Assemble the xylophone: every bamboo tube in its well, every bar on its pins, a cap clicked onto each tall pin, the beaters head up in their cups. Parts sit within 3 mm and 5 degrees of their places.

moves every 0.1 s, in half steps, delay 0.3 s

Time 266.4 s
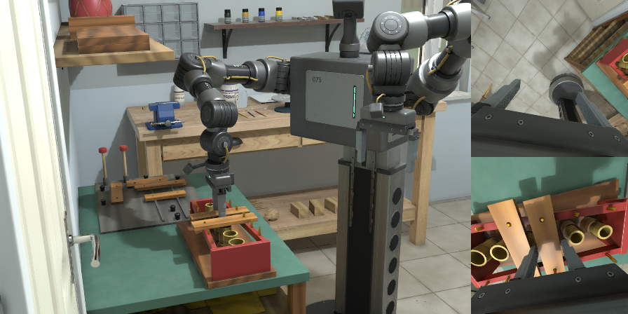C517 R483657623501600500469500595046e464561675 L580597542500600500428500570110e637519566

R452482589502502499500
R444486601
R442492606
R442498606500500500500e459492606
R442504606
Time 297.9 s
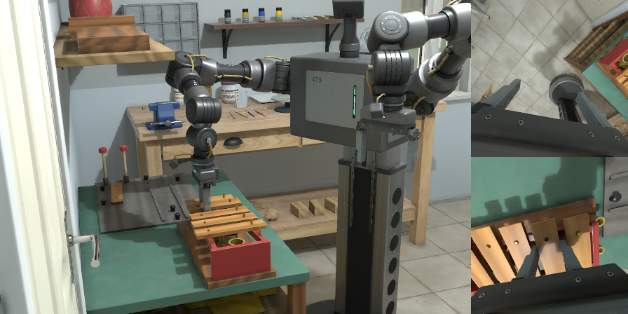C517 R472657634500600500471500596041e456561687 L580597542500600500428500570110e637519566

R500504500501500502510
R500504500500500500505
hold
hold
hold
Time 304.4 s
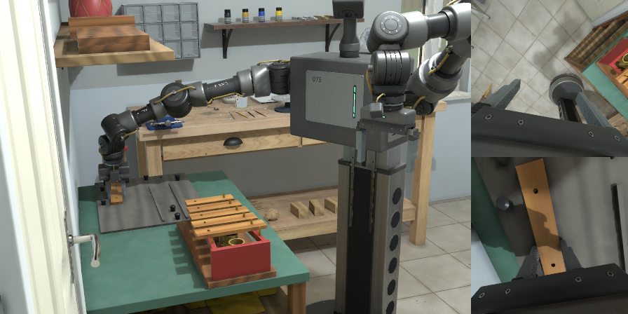C517 R383683730496599513598501522042e445592726 L580597542500600500428500570110e637519566

R501480497500498500500
R506460493
R518432480500494500500
R536422461500488500500
R555422438500478500500
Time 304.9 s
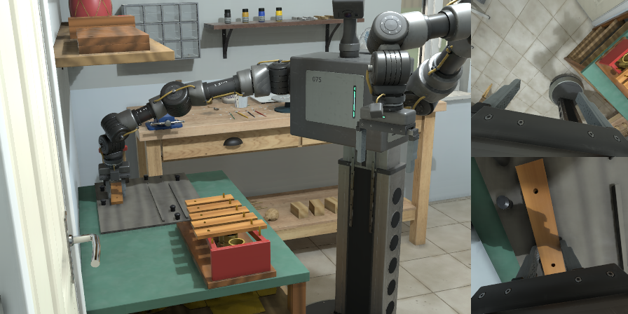C517 R383681730496599514597501522042e445591727 L580597542500600500428500570110e637519566

R569436422502472499500
R579454409501470497500
R584466400501468497500
R584472400499468498500
R586472399499466498500e501466476
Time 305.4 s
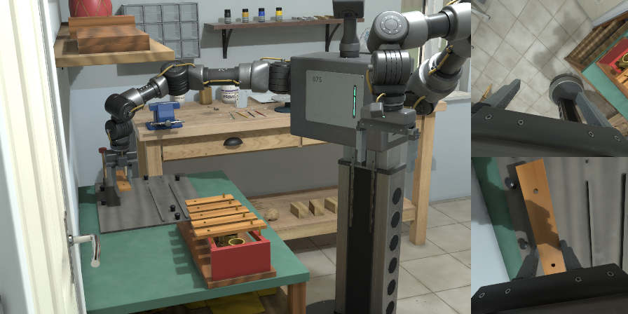C517 R392666720494599513594501534042e444574740 L580597542500600500428500570110e637519566

R585472402499468498500e501464461
R585474402501468497500e502464447
R585474402502468499500e503470440
R584474400500468500500e507464428
R584472400500468500500e511460426
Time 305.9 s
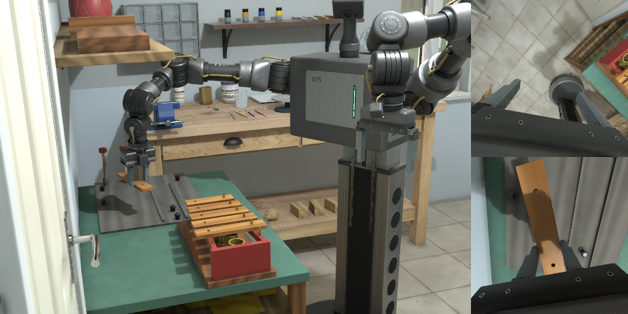C517 R413658694491599511580501559042e444567737 L580597542500600500428500570110e637519566

R585472402499468498500e514464423
R585472402501466497500
R584474400499466498500e524466412
R584476400500466500500e532462405
R584480400500468500500e536468405
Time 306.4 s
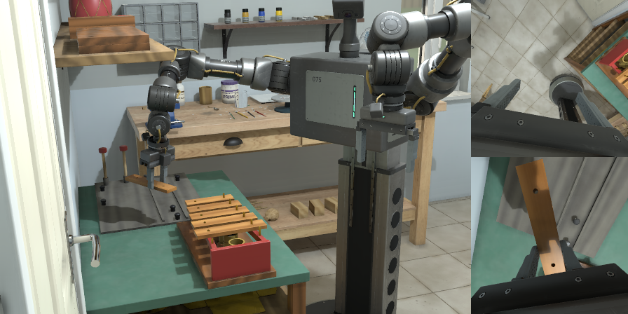C517 R430652673488599509564501577042e446559721 L580597542500600500428500570110e637519566

R585484402500468500500e538482404
R585488402500468500500e542490407
R585490402500468500500e547492405
R585494402500468500500e552496407
R584496400500468500500e559498406
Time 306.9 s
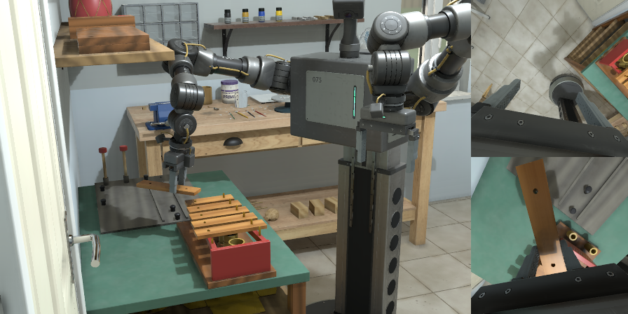C517 R452647647486599506539500592042e452552700 L580597542500600500428500570110e637519566

R584498400500466500500e563500411
R582498401500466500500e568502413
R585500402499466498500e573506416
R583502403500468500500e580510417
R584502400500468500500e588508420
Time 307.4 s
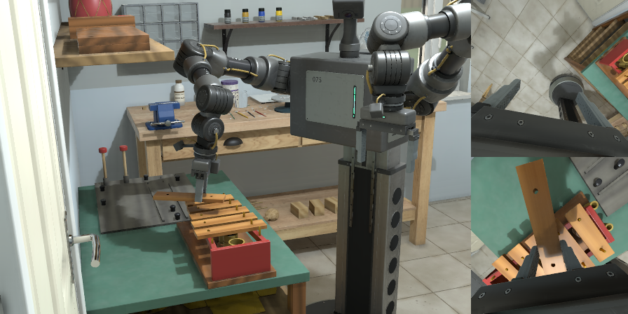C517 R471646624485599502513500599042e465551677 L580597542500600500428500570110e637519566

R585504402500468500500
R583504403498468501500
R578506411498470501500
R566504423498474501500
R550506443500482500500
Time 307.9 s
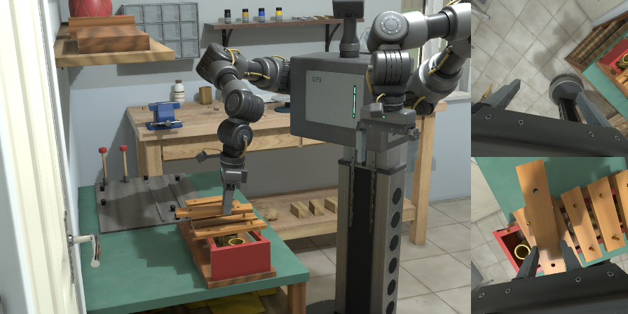C517 R491647601486599499487499599042e484553658 L580597542500600500428500570110e637519566

R530506464498488501500
R515506483
R504504494
R500504500
R500504500
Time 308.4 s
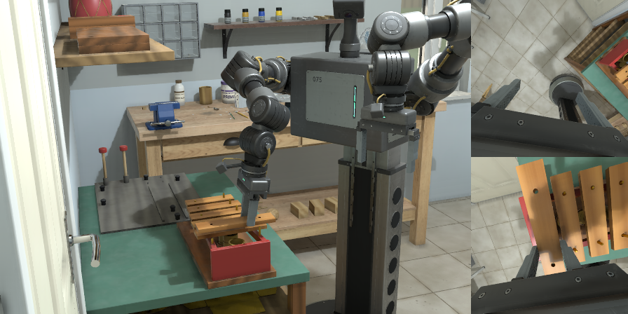C517 R503648586486599497470499596042e503558646 L580597542500600500428500570110e637519566

hold
hold
hold
hold
R498502501502498499500
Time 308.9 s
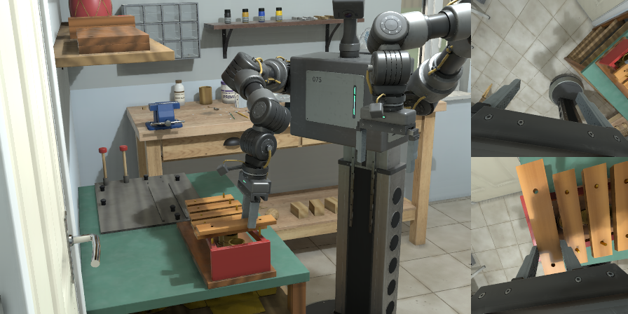C517 R504649585486599496470500595042e503559646 L580597542500600500428500570110e637519566

R498508501501498497500
R498518501
R498526501
R498530501
R500532500
R500528500
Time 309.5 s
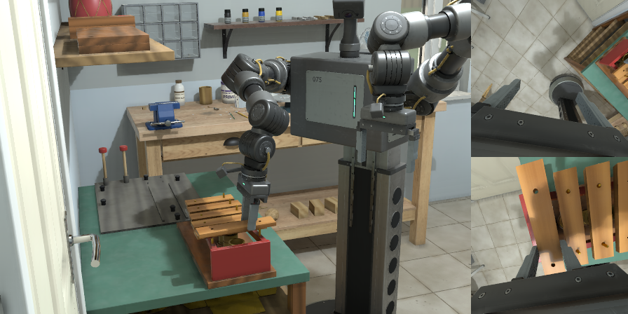C517 R503651585487599496469499595042e503560645 L580597542500600500428500570110e637519566

R500526500
R500518500
hold
hold
hold
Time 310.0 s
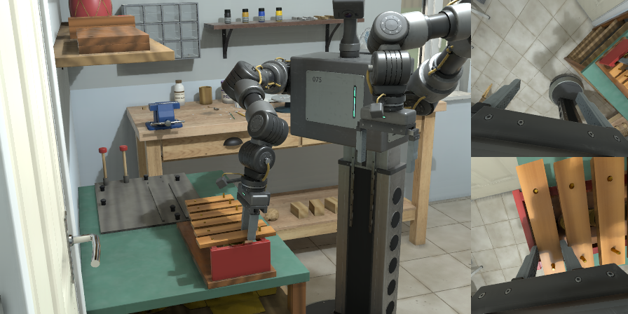C517 R503658585487599496469499595042e503565645 L580597542500600500428500570110e637519566

hold
R501502502500500500510
R501502502500500500505
hold
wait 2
R500500500
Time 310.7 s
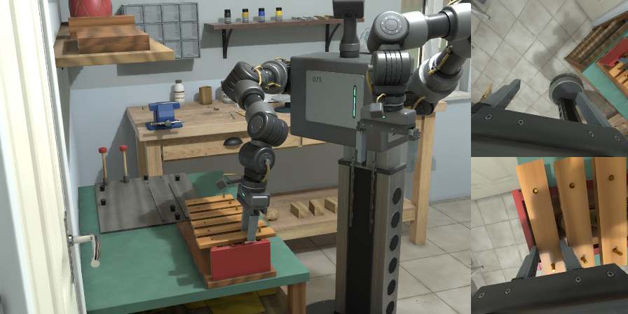C517 R503658585487599496470500595042e503565645 L580597542500600500428500570110e637519566

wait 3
R500486500
R499472503
R495462509
R491462515500498500497
R480466530
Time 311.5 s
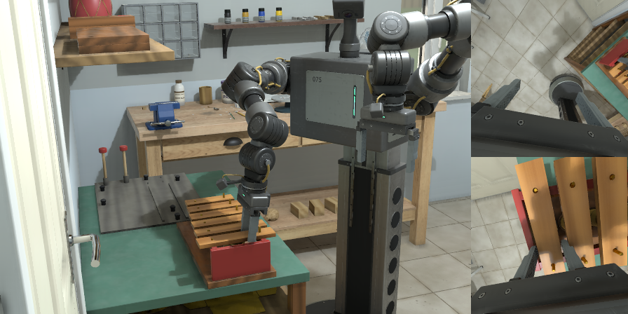C517 R503658585487599496469500595047e503565645 L580597542500600500428500570110e637519566

R469468545500496500500
R458474565500496500500
R447476581500494500500
R440480594500492500500
R434482601502492499500
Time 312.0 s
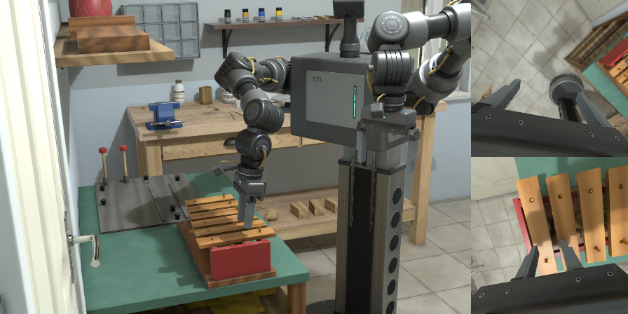C517 R501651589487599496469500595044e496558649 L580597542500600500428500570110e637519566

R431486606502492499500
R431490606502492499500
R430492609500492500500e420476600
R430496609500492500500e429480601
R430500607500492500500e434486603
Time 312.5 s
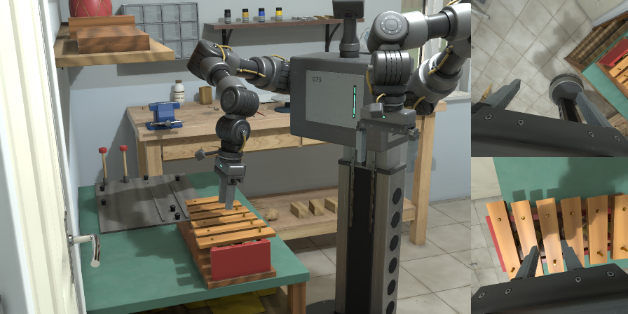C517 R488646609487599495463500593044e475550666 L580597542500600500428500570110e637519566

R430506609502492499500e438498606
R431512606502492499500e443504608
R430518607500492500500e449510612
R431524606500492500500e452520615
R433532606500490500500e453542621
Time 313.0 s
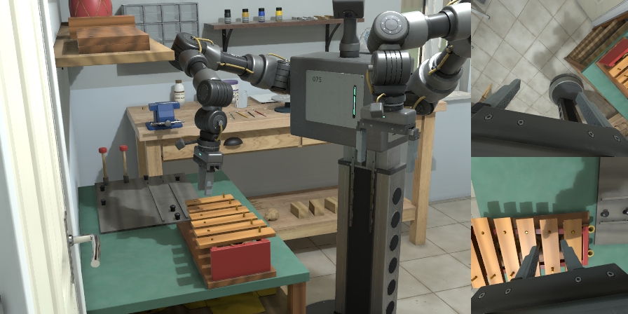C517 R470645637487599494456500590044e458547690 L580597542500600500428500570110e637519566

R436546602500492500500e461556614
R441560592500492500500e467570609
R450572577e478574583
R459578563500496500500
R472576542500496500500
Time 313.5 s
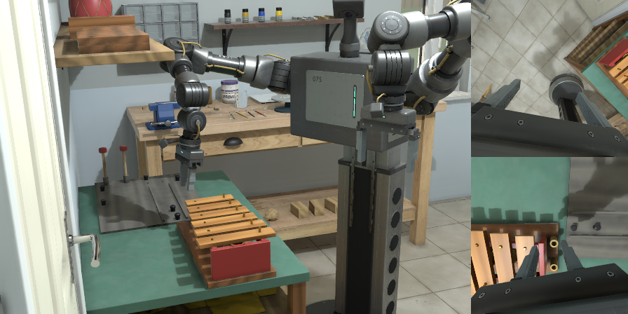C517 R456650659488599493451501587044e447554718 L580597542500600500428500570110e637519565

R483570527
R492552512
R497532503
R500514500
hold
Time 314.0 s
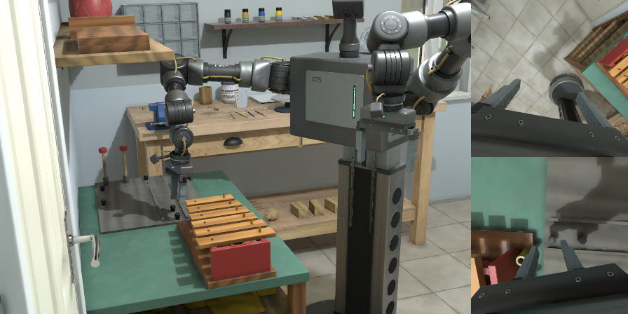C517 R446667675489599492447501585044e444568732 L580597542500600500428500570110e637519566

hold
hold
R500508500501500502500
R500518500
R500530500
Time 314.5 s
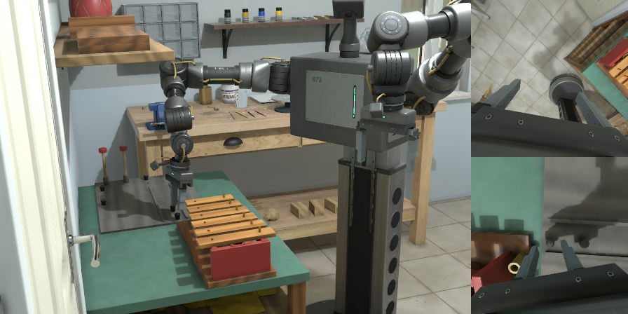C517 R446673676489599492447501585044e444571732 L580597542500600500428500570110e637519566

R500534500
R500532500
R500526500
R500516500
hold
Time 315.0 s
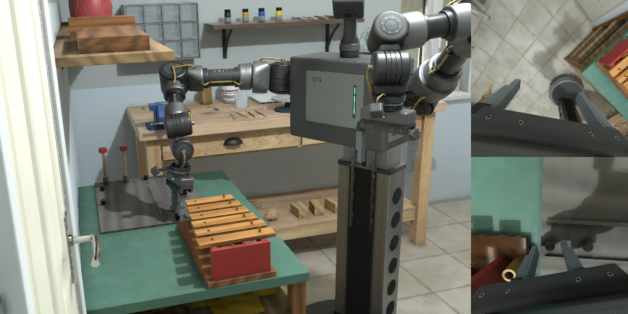C517 R446678676488599493447500585044e443574730 L580597542500600500428500570110e637519566

hold
R500500500500500500469
hold
hold
hold
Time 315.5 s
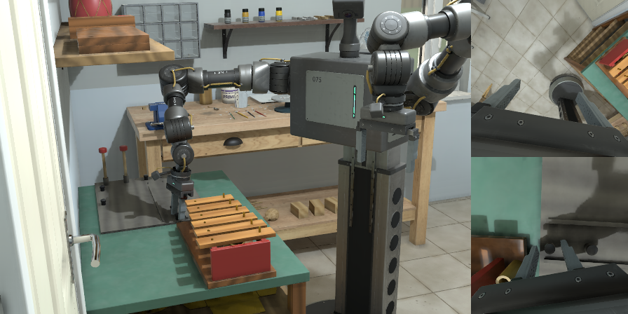C517 R446681676488599493447500585044e443576730 L580597542500600500428500570110e637519566

hold
hold
hold
R500498500500500500493
R500498500500500500504
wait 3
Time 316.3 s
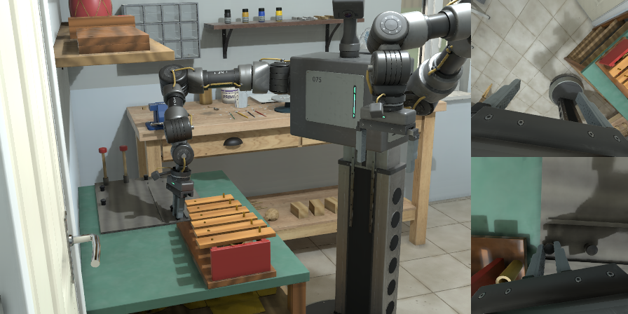C517 R446681676488599493447500585019e443576729 L580597542500600500428500570110e637519566

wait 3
R500480500
R502458499
R506430493500498500500e502452504
R512412486500496500500e504440498
R523398471500494500500
R534394456500492500500
R549402436502490499500
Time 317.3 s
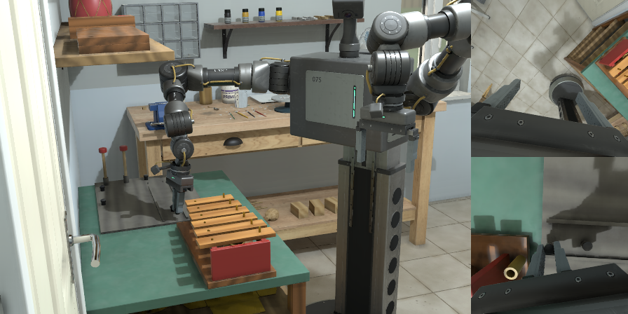C517 R446675675488599492447500585019e443572731 L580597542500600500428500570110e637519566

R558416422502488499500
R570440408502484499500e525450399
R575460400500482500500
R578476396500482500500
R578484396500482500500
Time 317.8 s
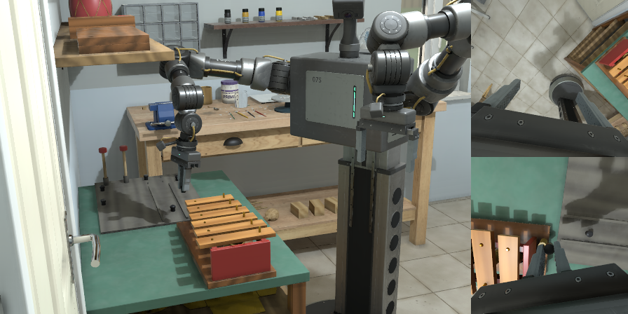C517 R454652664489599492441500581019e446558722 L580597542500600500428500570110e637519566

R580488395500482500500
R579492398500482500500
R580494395500482500500e559492396
R580496395500482500500
R579498398500482500500
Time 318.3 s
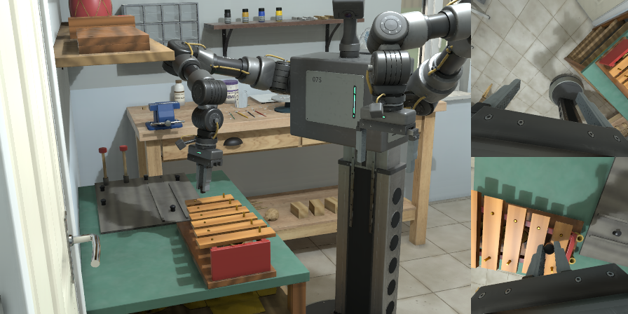C517 R472645640490599491430499571019e454552696 L580597542500600500428500570110e637519566

R579500398500482500500
R578502396498482501500
R577504399498482501500
R574506402499484498500
R569506411500484500500
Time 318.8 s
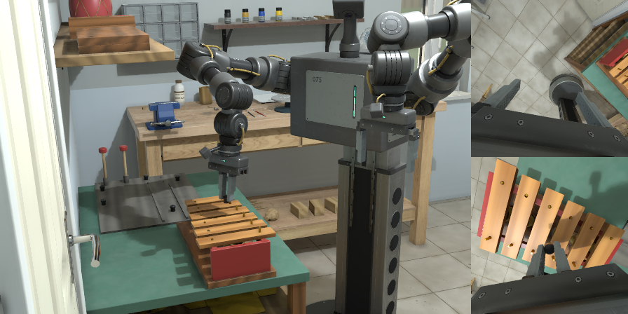C517 R490645616491599490420499560019e469552672 L580597542500600500428500570110e637519566

R556506427498488501500
R545508442498490501500e565508458
R529506460498494501500
R518506475500494500500
R508504488
